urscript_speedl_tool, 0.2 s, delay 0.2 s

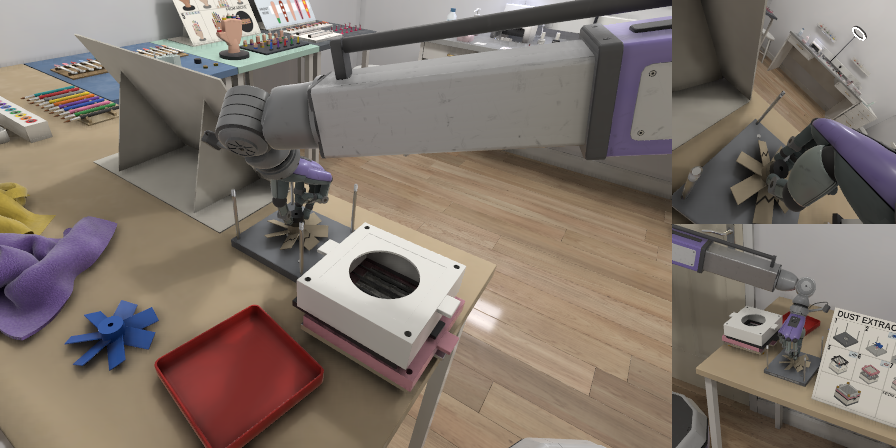R -48 395 576, 0 100 -1, 54 0 84, 16, tips 19 31 121, 23 64 123, 5 60 122, -8 29 71, -16 31 61. Base. Camera 1216, 3 58 81, 100 -5 0

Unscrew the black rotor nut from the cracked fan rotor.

speedl(in_tool([0.006, 0.000, 0.006, -0.02, -0.01, -2.06]), a=5)
rq_move(254)
set_thumb([-0.009, 0.001, -0.002])
set_index([0.000, 0.000, 0.000])
set_middle([0.000, 0.000, 0.000])
set_ring([0.000, 0.002, -0.012])
set_little([-0.002, 0.005, -0.008])
set_base([0.000, 0.000, 0.00])
